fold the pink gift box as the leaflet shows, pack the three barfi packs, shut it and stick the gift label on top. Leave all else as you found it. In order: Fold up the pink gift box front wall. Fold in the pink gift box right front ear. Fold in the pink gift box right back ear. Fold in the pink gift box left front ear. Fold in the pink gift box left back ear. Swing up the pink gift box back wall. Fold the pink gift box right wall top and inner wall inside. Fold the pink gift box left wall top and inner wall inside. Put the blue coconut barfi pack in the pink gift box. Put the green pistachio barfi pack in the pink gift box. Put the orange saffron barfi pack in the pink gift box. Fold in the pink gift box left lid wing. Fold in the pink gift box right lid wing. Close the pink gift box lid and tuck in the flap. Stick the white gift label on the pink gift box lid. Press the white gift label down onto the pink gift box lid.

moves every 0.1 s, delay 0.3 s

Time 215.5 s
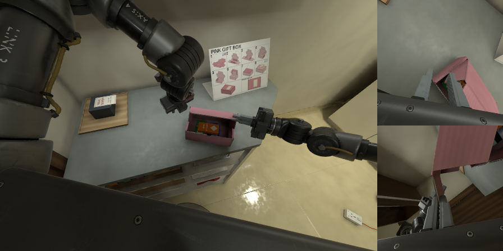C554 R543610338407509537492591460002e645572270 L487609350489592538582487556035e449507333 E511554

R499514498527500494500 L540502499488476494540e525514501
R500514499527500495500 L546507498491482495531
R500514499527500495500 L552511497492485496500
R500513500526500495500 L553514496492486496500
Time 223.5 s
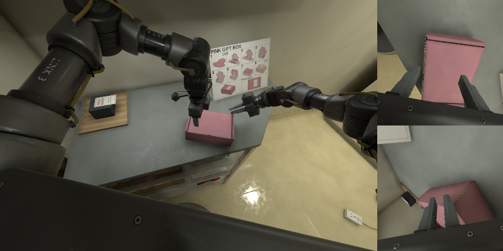C554 R555642376425564516550571451014e613565304 L508624351510599507528490596073e446530341 E511554

R502495494491511495500e504484499 L440499523500514508500
R502496493492511495500 L440502522500515509500
R502495493492511494500 L439503522500515510500
R502494493491511494500 L439502521500515510500e483492494
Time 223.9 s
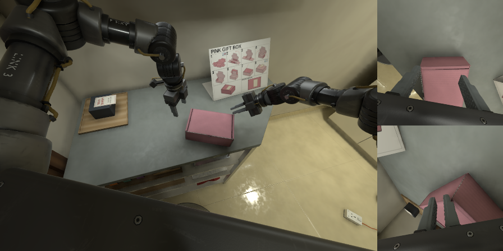C554 R557640374433572519546561435014e616558303 L486620360510599503543493590073e426526340 E511554

R501494493491511494500 L439502522501515510500e481497495
R501495493492511495500 L439502522501515509500e480503496
R501494493492511495500 L438503522500515510500
R502495493491511494500 L439503522500515510500
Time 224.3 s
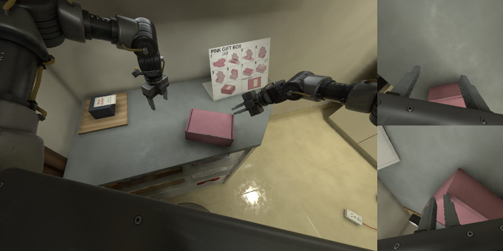C554 R557637371442579520539549422014e617553303 L462620369498600502561500579073e417524338 E511554

R501494493491510494500 L439502522501516510500e483504496
R502494493491511494500 L439502523501516509500e481508496
R501495492491511495500 L438502522501515510500
R501495493492511495500 L439502522500515510500e483511496
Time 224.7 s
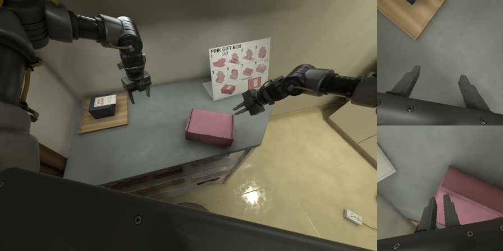C554 R558635368451585519530537412014e617548303 L437622377485599504576509565073e409524336 E511554

R502495493492511494500 L440502522500516510500e482514496
R502495493491511494500 L440503522501516509500e481515496
R501495493491511494500 L442505521501515509500e482515495
R501494493491511495500 L455515517501511507500e486524498
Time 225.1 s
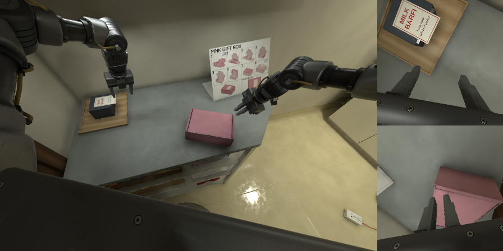C554 R559633366460590515518524404014e615544304 L412622386474596509586519547073e402528334 E511554

R502495493492510495500 L470523512501507505500e490530500
R502497496495506497500 L487519506
hold
L502500500
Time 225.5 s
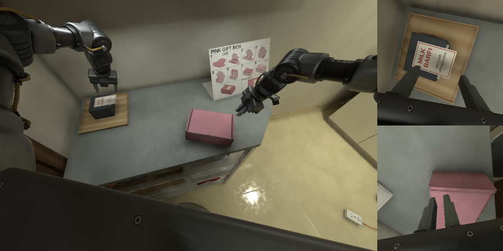C554 R559631363470595510503511401014e611541306 L390625394466593515591529529073e395535333 E511554

hold
hold
hold
hold
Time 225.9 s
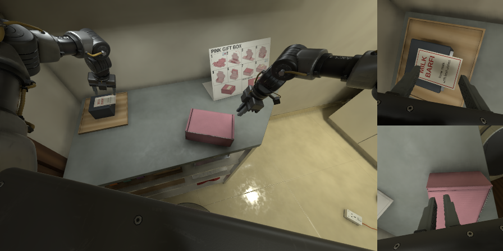C554 R560630362473596507498507400014e609539307 L386630396464592516591531527073e394540332 E511554

L500501501
hold
hold
L501500500500501500500
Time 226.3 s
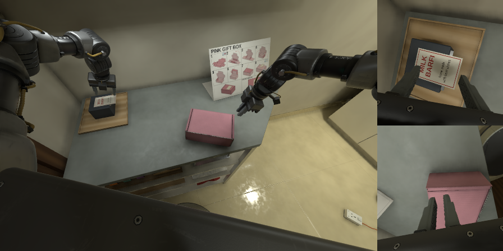C554 R560630362473596507498507400014e609539307 L386630396464592516591531527073e394540332 E511554

hold
hold
L500512500
L500524500500501500500e499520501
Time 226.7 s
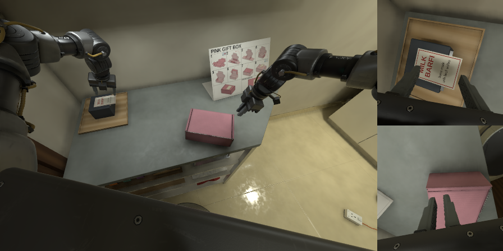C554 R560630362473596507498507400014e609539307 L386630396464592517591531527073e394540333 E511554

L498528499e498525501
L496524499500501500500e499517500
L495516499e497511500
L494509498500500500497e496510499
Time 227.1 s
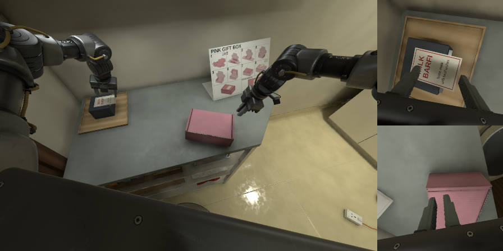C554 R560630362473596507498507400014e609539307 L386635396464592517591531526073e394544333 E511554

L494499498e494504497
L495494498e493496497
L494490498500500499490
L498490499501500498469
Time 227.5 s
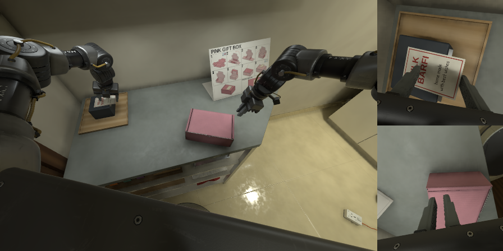C554 R560631362473596507498507400014e609540307 L384642396464592517592531525073e393550333 E511554

L501492500501500497500
L504494501501500497478
L505492501501501496500
L503490501501500496490
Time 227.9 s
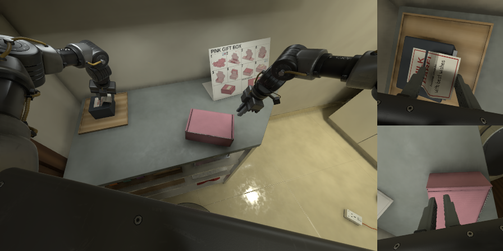C554 R560630362473596507498507400014e609539307 L383639395466592517592529526046e391548331 E511554

L499488500501500496490
L498488499501500496490
L499490499501500496500
L501494500
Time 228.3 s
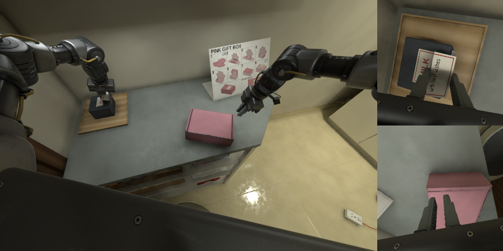C554 R560631362473596507498507400014e609540307 L384636395470594519593525526037e388546330 E511554

hold
hold
hold
hold
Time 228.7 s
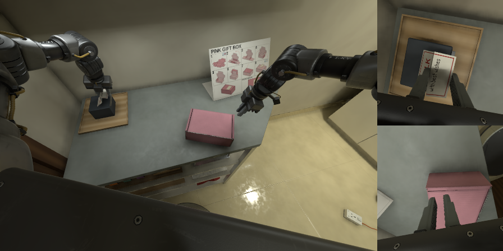C554 R560630362473596507498507400014e609540307 L384632395475595520595520526037e385544328 E511554

hold
hold
hold
L500499499
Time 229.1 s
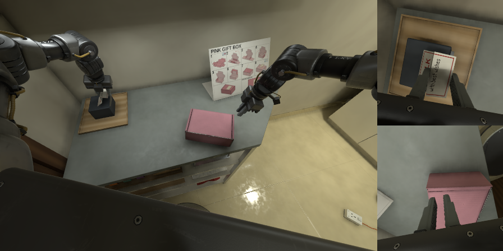C554 R560630362473596507498507400014e609540307 L384632395475595520595520526037e385544328 E511554

hold
hold
hold
L499488500501500498500
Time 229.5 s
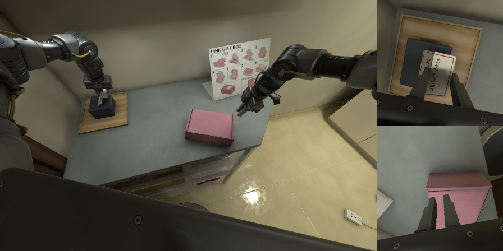C554 R560630362473596507498507400014e609540307 L384632395475595520595520526037e385544328 E511554

L498477499501500497500
L497469498501500496500
L496472498500500496500
L497482499
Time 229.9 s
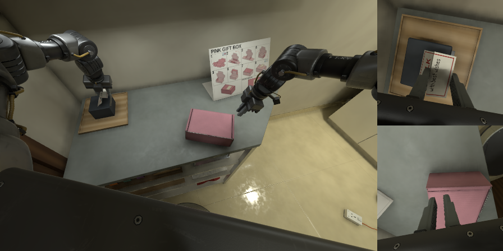C554 R560630362473596507498507400014e609539307 L383631395475595520595519526037e384543327 E511554

L499493500
hold
hold
hold
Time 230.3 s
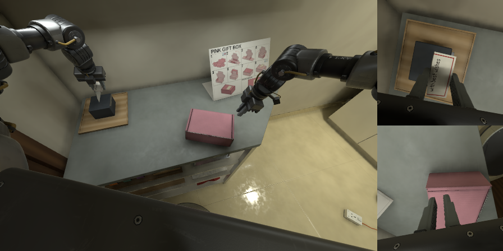C554 R560630362473596507498507400014e609540307 L382620395480596521596514526037e381538324 E511554

L518499495501507500500
L537499491501514500500
L551499489500520500500
L556499488499522500500e506492503
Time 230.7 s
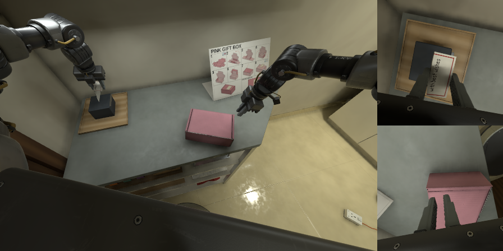C554 R560630362473596507498507400014e609539307 L382620395480596521595514526037e381538324 E511554

L560499488499523500500
L560499487500523500500
L560500487500523499500
L559500486500523499500
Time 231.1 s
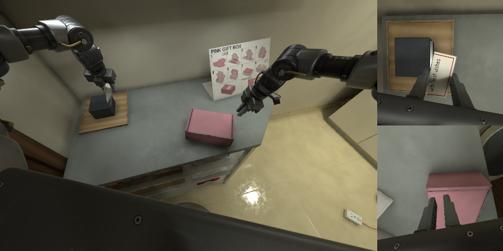C554 R560630362473596507498507400014e609540307 L400620391485595526599515502037e381536324 E511554

L559500487499523499500
L559500487499523500500
L560501487500523500500e527495514
L560501487500523500500
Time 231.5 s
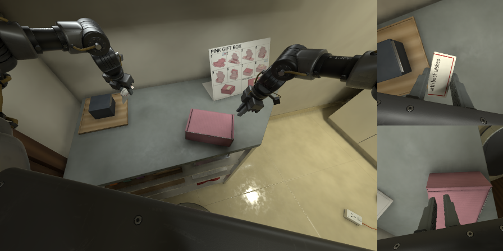C554 R560630362473596507498507400014e609540307 L425620386494595529595515471037e386535327 E511554

L559501487500523499500
L559501487499523499500
L558502487500523500500
L559502488500523500500
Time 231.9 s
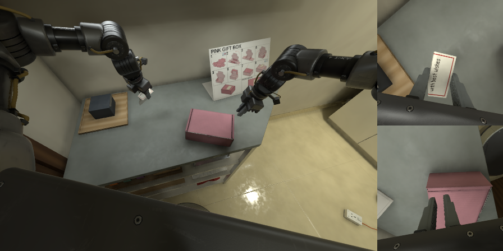C554 R560631362473596507498507400014e609540307 L448620381503596529580515442037e396533333 E511554

L560502487500523500500
L560502487500523500500e540498509
L559502487500523499500
L558502487500522499500
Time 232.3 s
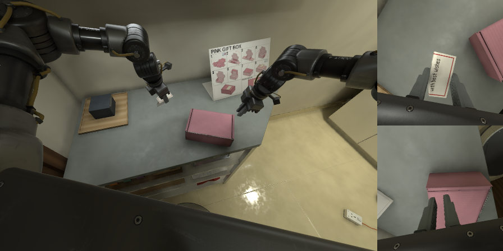C554 R560631362473596507498507400014e609540307 L472621376513596526558515420037e410534338 E511554

L559502487499523499500
L559503487500523500500
L559503488500523500500
L558504487500522500500
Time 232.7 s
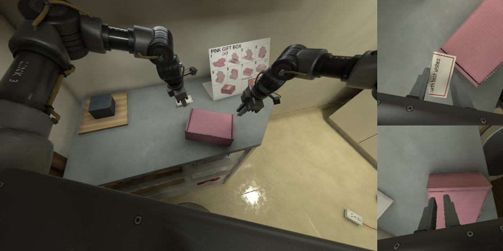C554 R560630362473596507498507400014e609539307 L496621371520596521530514406037e427534342 E511554

L554503488500521499500
L547502489500518499500
L528501494500511500500
hold
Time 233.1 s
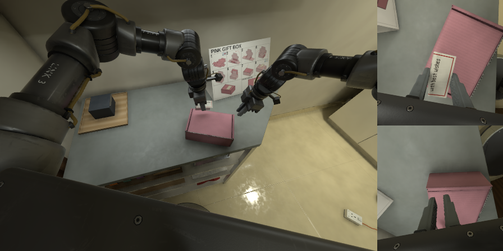C554 R560630362473596507498507400014e609539307 L520623366525596513498513401037e446535342 E511554

hold
hold
hold
L501505504
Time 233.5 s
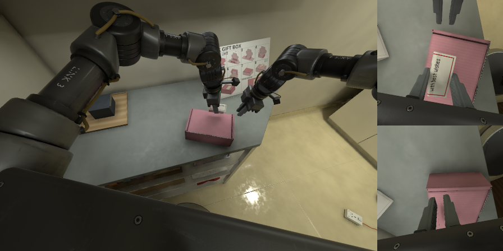C554 R560630362473596507498507400014e608539307 L533623364527596508481513403037e458536340 E511554

L502510506
L501513503
L500511498
L498509492501500499500
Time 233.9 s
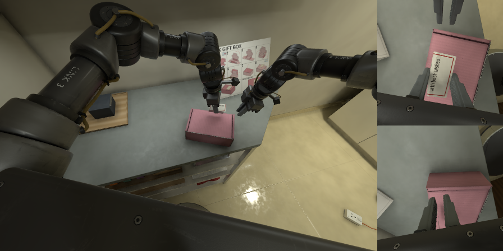C554 R560630362473596507498507400014e609539307 L533624364528596508481514403037e458537340 E511554

L497508488
L497511485500500500500
L497510486
L497511485498500501500
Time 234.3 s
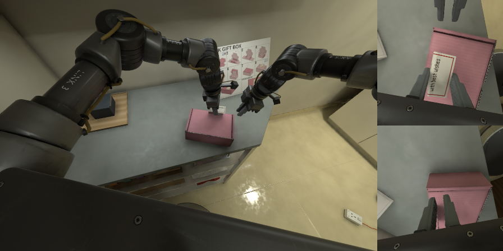C554 R560630362473596507498507400014e609539307 L533628364528596509481514403037e458540340 E511554

L497511485497500501500e498504501
L497513485496500501500e502506500
L497513487495500501500
L498513490494500501500
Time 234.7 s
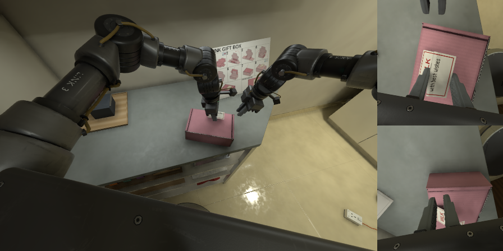C554 R560630362473596507498507400014e609539307 L532633358528596508481513403037e457542341 E511554

L499511493495500501500
L499509495496500501500
hold
hold
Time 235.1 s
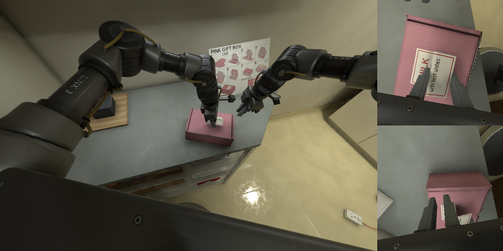C554 R560631362473596507498507400014e609540307 L531638353527596502481507402037e457545341 E511554

hold
L500500500
L500497502
L501495504
